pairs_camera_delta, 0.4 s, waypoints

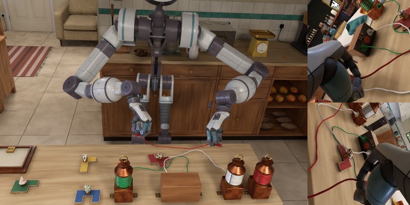R -80 172 1523, -27 95 16, 75 31 -59, 0, tips 23 48 133, 27 68 136, 9 54 85. L 313 216 1465, 13 98 15, 63 -20 75, 0, tips 24 -48 133, 28 -68 136, 9 -55 87. Base. Camera 1035, 5 -86 -51

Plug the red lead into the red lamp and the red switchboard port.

R: position x=+96 y=+4 z=-15 rotation rx=-1.1 ry=-12.3 rz=-4.1 thumb thumb_x=+1 thumb_y=+3 thumb_z=-1 index index_x=+0 index_y=-3 index_z=-2 middle middle_x=+0 middle_y=+1 middle_z=+0 | L: position x=+55 y=+13 z=-28 rotation rx=-3.4 ry=+11.9 rz=+4.4 thumb thumb_x=+1 thumb_y=-3 thumb_z=-1 index index_x=+1 index_y=+3 index_z=-2 middle middle_x=+0 middle_y=+0 middle_z=+0 | base forward=+0 left=+0 turn_left=+0.0
